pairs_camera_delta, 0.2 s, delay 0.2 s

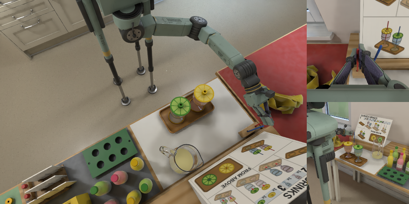R 500 82 762, 46 89 6, -87 46 -17, 4. Base. Camera 905, -1 -37 -93

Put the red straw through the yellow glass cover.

position x=+0 y=-9 z=-23 rotation rx=+0.0 ry=-0.1 rz=+0.0 grip=-4 | base forward=+0 left=+0 turn_left=+0.0
